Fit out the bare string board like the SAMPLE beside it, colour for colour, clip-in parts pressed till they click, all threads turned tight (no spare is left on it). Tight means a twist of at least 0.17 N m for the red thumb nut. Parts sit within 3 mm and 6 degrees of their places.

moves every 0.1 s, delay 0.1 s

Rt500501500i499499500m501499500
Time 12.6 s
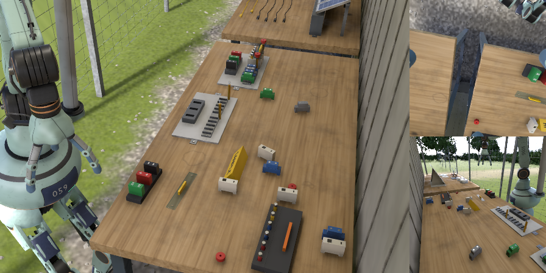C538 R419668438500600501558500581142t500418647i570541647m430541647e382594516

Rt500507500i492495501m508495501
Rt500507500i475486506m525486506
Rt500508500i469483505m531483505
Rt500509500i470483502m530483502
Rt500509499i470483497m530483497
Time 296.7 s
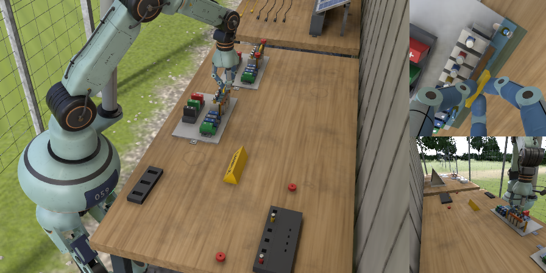C538 R520712600502600497595497470009t500491647i512508647m489508647e456613552

R500503500
R500503500
R500504500
R500504500
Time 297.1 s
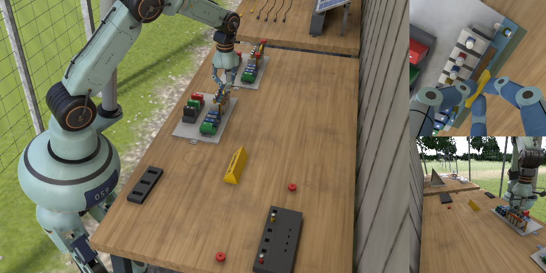C538 R520714600502600497595497470009t500491647i512508647m489508647e457614552

R500504500
R500503500
R500504500
R500504500
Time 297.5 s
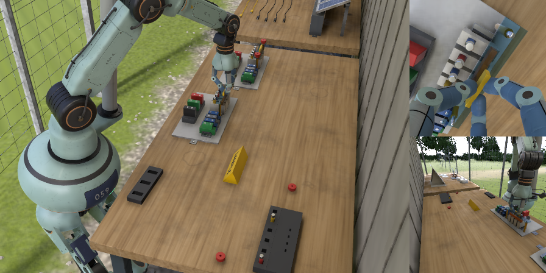C538 R520715600502600497595497470009t500491647i512508647m489508647e457614552

R500503500
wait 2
Rt500501500i500499500m500499500
Rt500501500i500499500m500499500
Rt500499500i502501500m498501500
Rt500497500i504501500m497501500
Rt500491500i507503500m493503500
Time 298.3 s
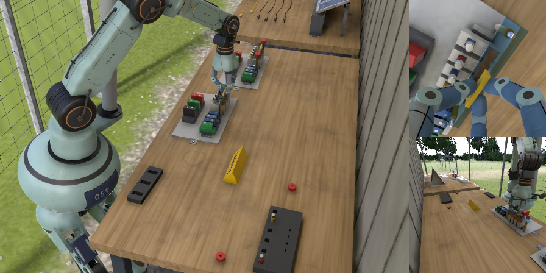C538 R520716600502600497595497470011t500490647i512509647m488509647e458615553

R500502500t500480499i516507499m484507499
Rt500479499i516508499m484507499
Rt500488499i514506499m489505499
Rt500499500i507503500m499500500
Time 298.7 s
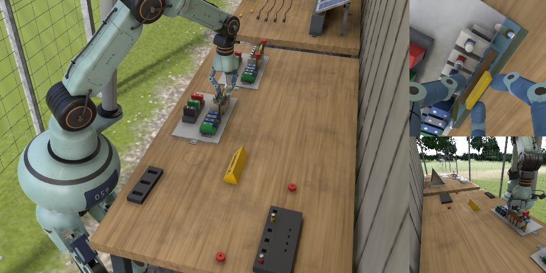C538 R520716600502600497595497470044t500470646i526515646m474515646e458615553

Rt500503501i499499501
Rt500503501i496498501m504498501
Rm502499500
Ri497499500
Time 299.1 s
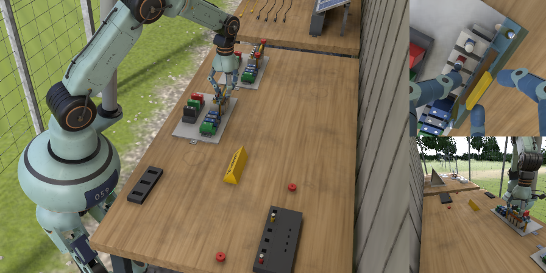C538 R520716600502600497595497470043t500472647i527515647m475514647e458615553

Ri498499500
Ri498499500
R500498500
R500494499
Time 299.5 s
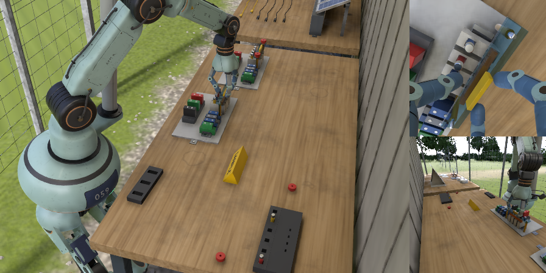C538 R520716600502600497595497470040t500472647i525514647m476514646e458615553

R500488497
R500483489
R499483470500499500500
R498488452500498500500
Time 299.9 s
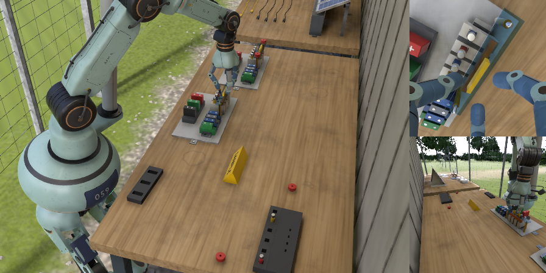C538 R520710593502600497595497470040t500472647i524514647m476514646e454611548

R498497443500497500500
R498504440500496501500
R498507440500495501500
R498507439499495500500
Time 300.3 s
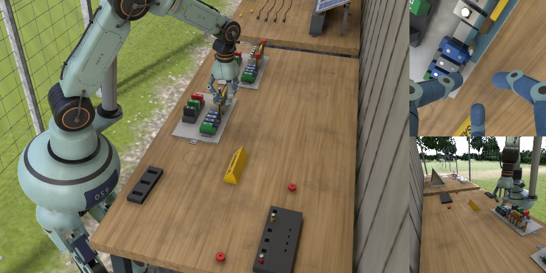C538 R518710568502600499597498476040t500472647i524514647m476514646e449605535

R498507439499495500500
R498507439499494501500
R498507439499494501500
R498507440499494500500
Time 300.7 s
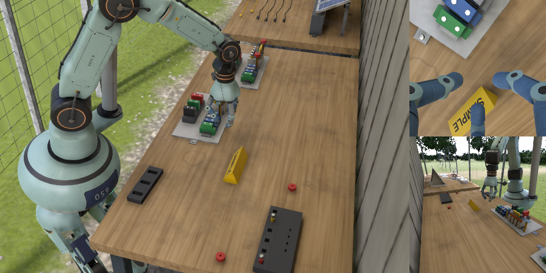C538 R517713541501600499599499484040t500472647i524514647m476514646e445603525

R498507439499494500500
R498507439499493500500
R498508439499493501500
R498508439499494501500
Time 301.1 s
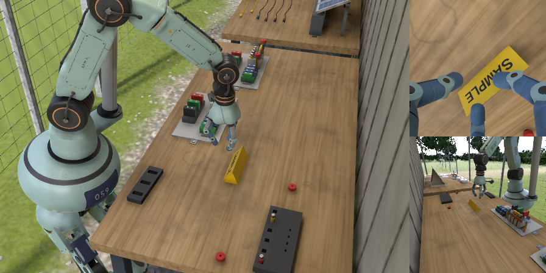C538 R515716514501600499600499494040t500472647i524514647m476514646e444603517

R498507440499494500500
R498507440499494500500
R498507440500494501500
R498507439500494501500
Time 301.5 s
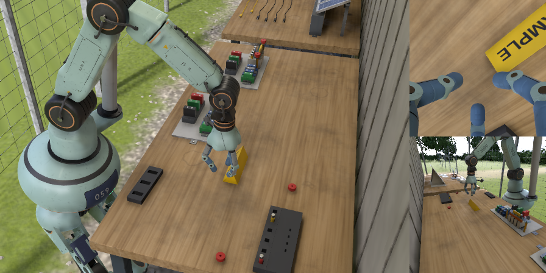C538 R513720488500600500600500504040t500472647i524514647m476514646e446605508

R499507439499494500500
R498507438499494500500
R498507439499495500500
R498507440499496500500
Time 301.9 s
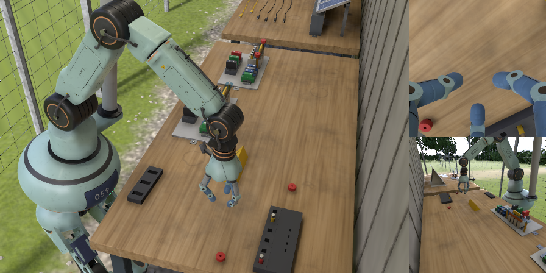C538 R512723461500600501599500512040t500472647i524514647m476514646e450611498

R498508439499496500500
R498507442499496500500
R499506447
R499505456499499500500
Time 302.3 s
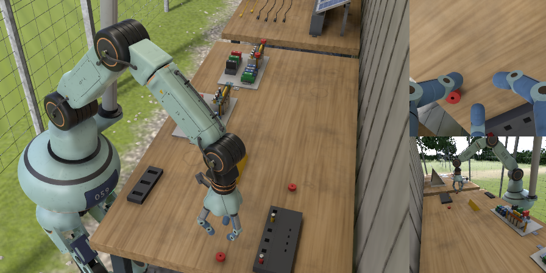C538 R511726436500600501599500517040t500472647i524514647m476514646e453620485

R499504470
R500502484
R500501494
hold
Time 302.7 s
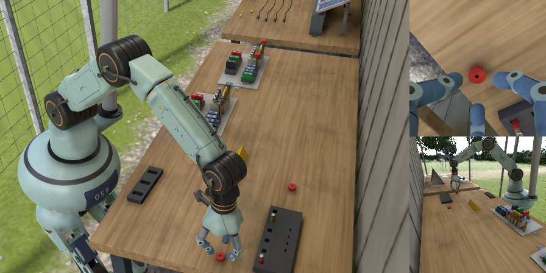C538 R510727427500600500598500518040t500472647i524514647m476514646e454624481

hold
hold
R499508501
R498516502500499501500
R499519502
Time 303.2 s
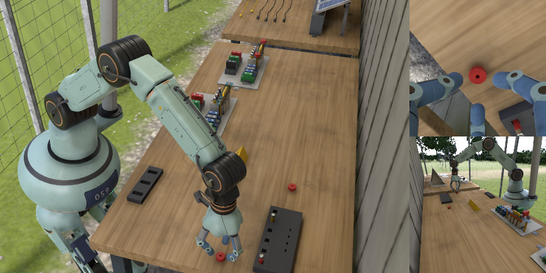C538 R510729428500600500598500518040t500472647i524514647m476514646e455625480

R500516501
R499510501
hold
R500500500
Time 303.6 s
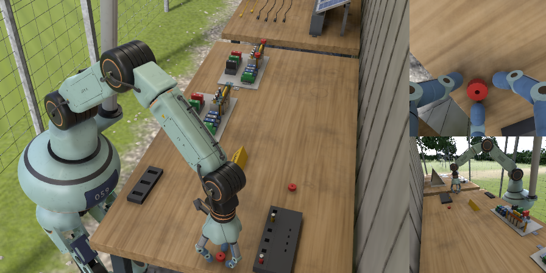C538 R509735428499600500598501518040t500472647i524514647m476514646e456627479

hold
Rt500505500i495497500m504498500
hold
Rt500505500m504498500
Rt500505500i495497500m504497500
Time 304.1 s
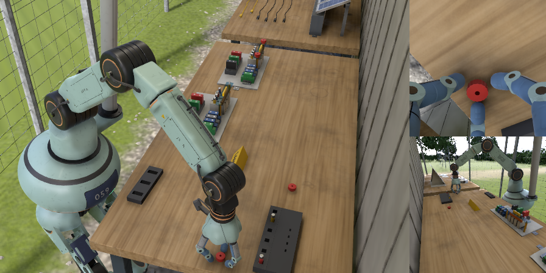C538 R510735428499600500598501518032t500477647i521512647m479512646e456627479

Rt500505500i495497500m504497500
Rt500505500i495497500m504498500
Rt500505500i495497500m504498500
Rt500502499i497498499m502499499
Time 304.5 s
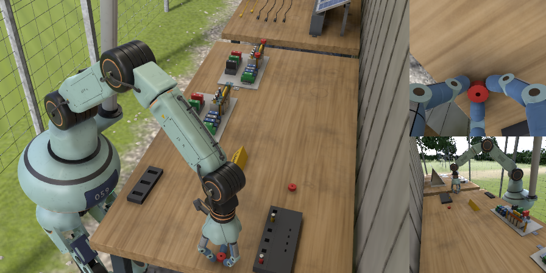C538 R510735428499600500598501518023t500482647i516509647m482510647e456627479

Rt500506497i492496496m508496496
Rt500509495i487493492m513493493
Rt500511495i486492492m514492493
hold
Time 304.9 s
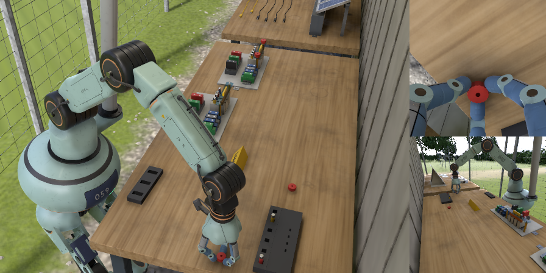C538 R510735428499600500598501518020t500483646i514509646m483509646e456627479

Ri488492493
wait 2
R500498500
R500496501
R500492506
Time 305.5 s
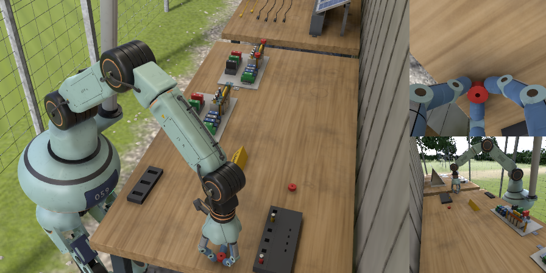C538 R510734428499600500598501518019t500483646i514509646m483509646e456626480

R500489514500499500500
R500487530500491500500
R501486544500482500500
R501486554500475500500
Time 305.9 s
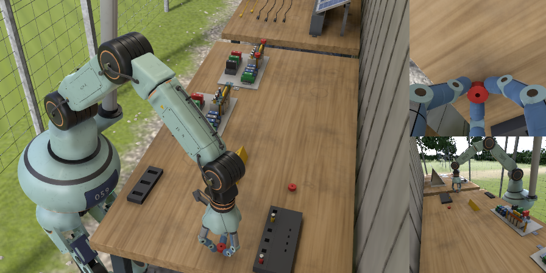C538 R510729438500600500596501527019t500483646i514509646m483509646e453619487

R501488557500470500500
R501489559500466501500
R501490559500463501500
R501491559501459500500
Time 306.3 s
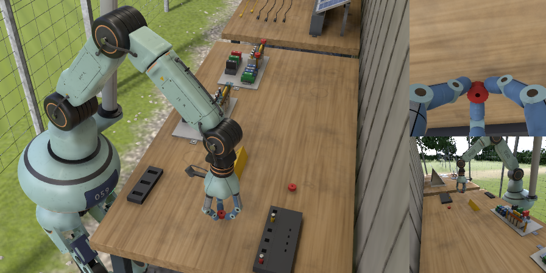C538 R511724462500600499573501568019t500483646i514509646m483509646e449610500

R501492558501457500500
R501492558501456501500
R501492558501455501500
R501492557501454500500
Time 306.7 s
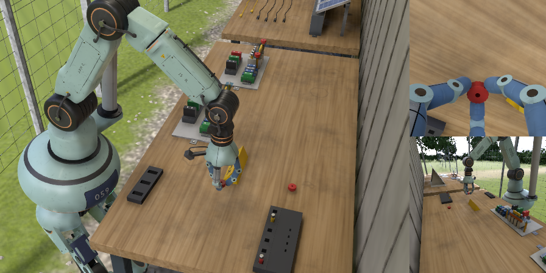C538 R512720491500600499507501600019t500483646i514509646m483509646e445605510

R501493556500454500500
R501493557500454500500i489491493m514494493
R502493557501455501500
R501493558501455501500
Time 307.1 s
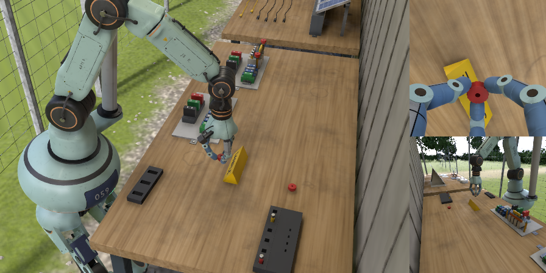C538 R513717513500600499449501586019t500483646i515508646m484509646e443602518

R501494558501455500500
R501494559501456500500
R501493559501459500500
R502494559501462500500
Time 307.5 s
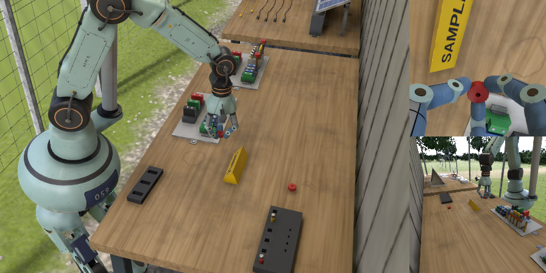C538 R513714539500600499406501535019t500483646i515508646m484510646e443602525

R502494559501464500500i487492493m512493494
R501495558501469500500
R501496558501473500500
R501497552501481500500
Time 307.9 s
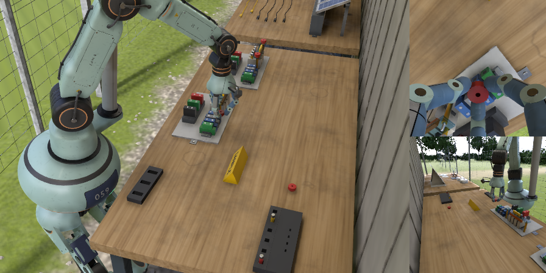C538 R514712564500600500401500484019t500483646i515508646m484509646e447604534

R501498544501490500500
R501500531501496500500
R500502519
R500502508
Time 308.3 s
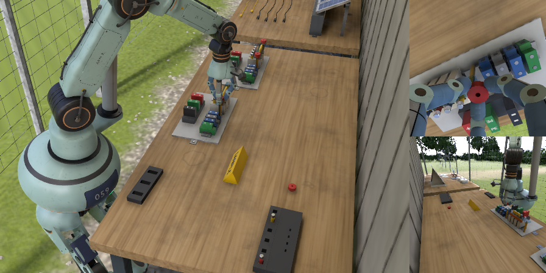C538 R515711581500600500405500470019t500483646i515508646m484509646e451607541

hold
hold
R500500500
hold
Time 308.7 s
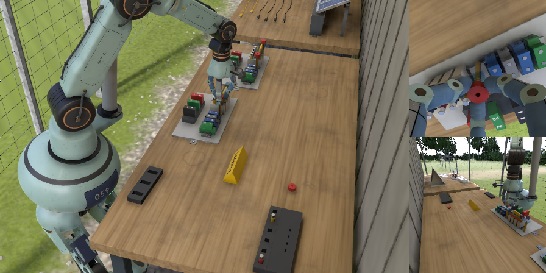C538 R515712583500600501405501470019t500483646i515508646m484509646e451607541

hold
Rt500510495i487493493m512492494
hold
hold
hold
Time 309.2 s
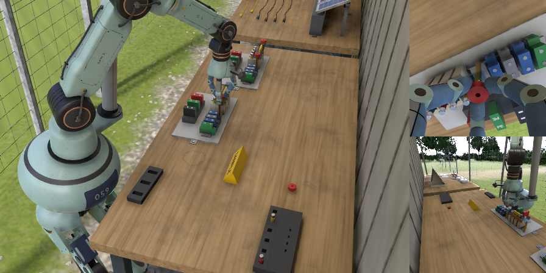C538 R515712582500600501405501470019t500483646i515509646m483509646e451607541

R500499501499500501500
R499500501
R500502501500500500500
R500503500
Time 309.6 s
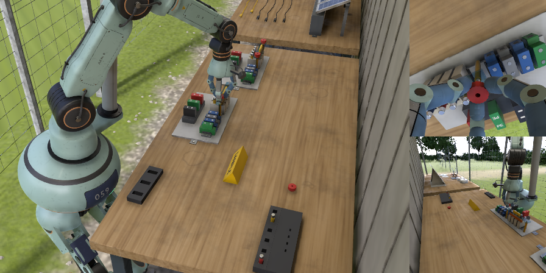C538 R515712583500600500405500470019t500483646i515509646m483509646e451607541

R500503500
R500503500
R500504500
R500504500
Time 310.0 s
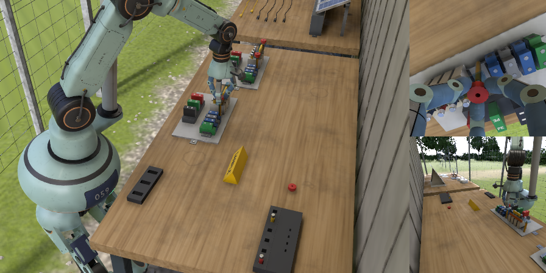C538 R515713583500600500405500470019t500483646i515509646m483509646e452607541

R500505500i488492493m513494493
R500504500
hold
hold
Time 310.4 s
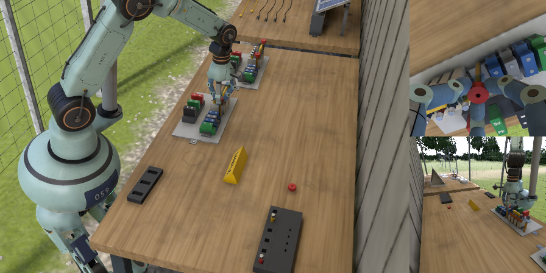C538 R515715583500600500405500470019t500483646i514509646m483509646e452608542

R500500499500523500500
R500500500500545500500
R500500500500553500500
R500500500501554500500
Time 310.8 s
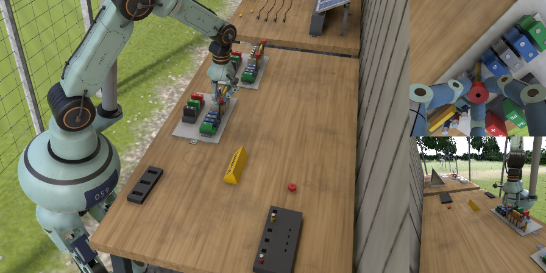C538 R515715583500600500403500522019t500484646i515509646m484510646e452608542

R500500500501555500500
R501500500500555500500
R501501500500554501500
R501501500501554500500
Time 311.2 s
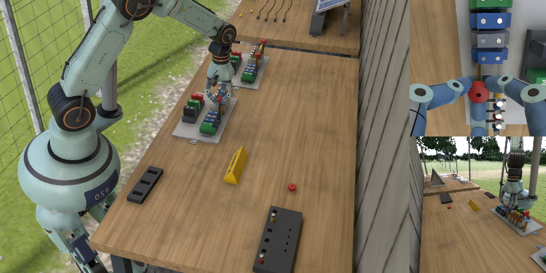C538 R515715583500600500450500586019t500484646i516508646m485510645e452608542

R501500500501555500500
R501500500500554500500i486492493m511492495
R501501500500554500500
R501500500501554500500
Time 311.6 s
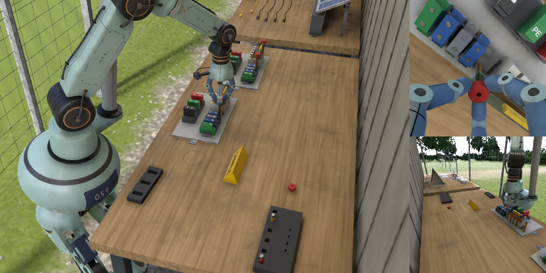C538 R515715583500600500539500592019t500483646i516508646m485510646e452608542

R501500500501554500500
R501501500501554500500i485494493m510492495
R501501500500554500500
R501501500500555500500i484494492
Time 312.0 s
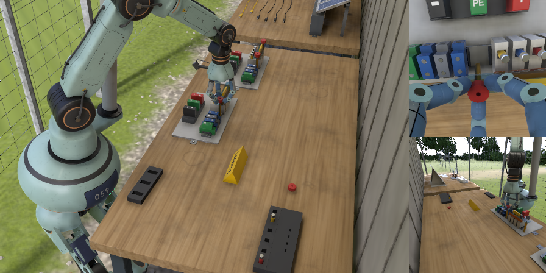C538 R515715583500600500590500544019t500483646i516508646m485509646e452608542

R501501500501554500500
R501501500501554500500
R501501499500555500500
R501501499500554500500
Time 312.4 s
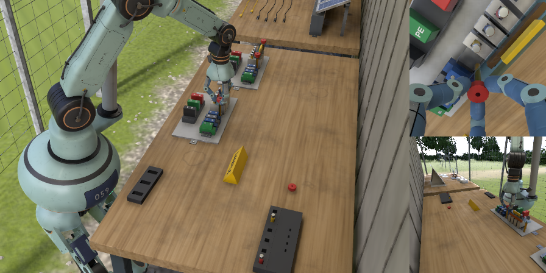C538 R515715583500600500593500464019t500483646i516508646m485509646e452608542

R501501499501554500500
R501501499501554500500
R501501499500554500500
R500501499500555500500
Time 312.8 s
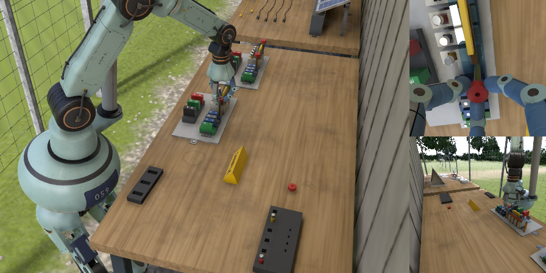C538 R515715583500600500528500404019t500482646i515508646m484508646e452608542

R500501499501554500500i487494493m511493494
R500501499501554500500
R500501500500555500500
R500501500500551501500
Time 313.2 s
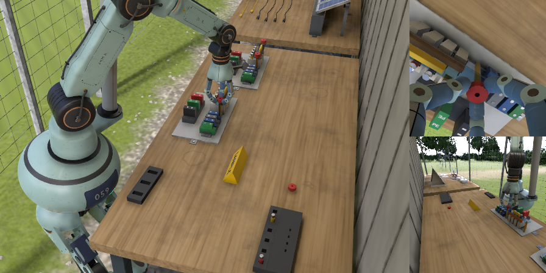C538 R515715583500600500459500409019t500483646i515508646m484508646e452608542

R500501500500532500500
R500501500500511500500
hold
R500501500500500500500
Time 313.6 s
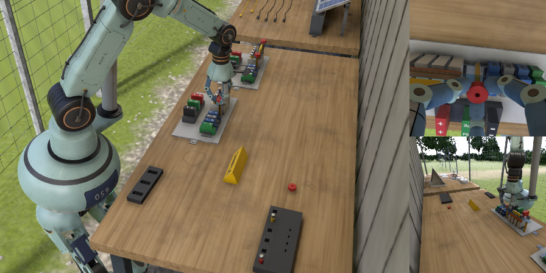C538 R515715583500600500435500424019t500483646i514509646m484508646e452608542

Ri488492494m512494494
Rt500508497i491494496m509495496
R500501500500497500500t500503499i497498499m503498499
R500501500500493500500t500499500i501501500m499500500
R500501500500488500500t500497500i502502500m497502500
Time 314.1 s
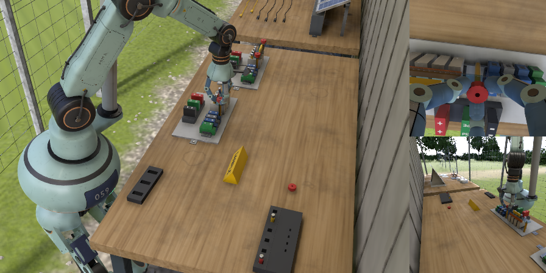C538 R515715583500600500438500422021t500482646i515509646m483508646e452608542

R500501500500481500500t500497500i503502500m497502500
R500500500499465500500
R500499500499451500500t500498500i502501500m499501500
R500499500500444500500t500498500i502501500m500501500
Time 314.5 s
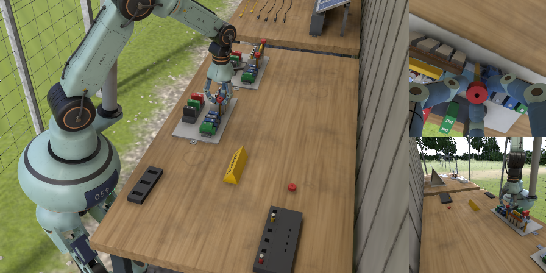C538 R515715583500600500482499402027t500479646i518511646m480510646e452608542

R500500500500443500500m500501500
R500500500500444500500
R500500500500444500500i501500500
R500500500500443500500m500501500
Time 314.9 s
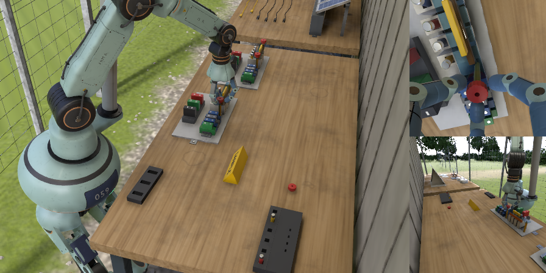C538 R515715583500600500563500422030t500477646i520512646m480511646e452608542

R500500500500443499500
R500500500500443499500
R500499500499444500500
R500499500499444500500
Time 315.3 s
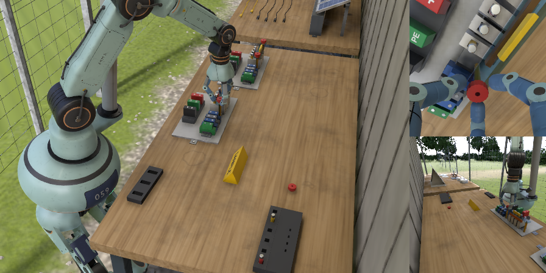C538 R515715583500600500600500496030t500477646i520512646m480512646e452608542

R500500500500444500500
R500500500500443500500
R500500500499443500500
R500500500499443500500
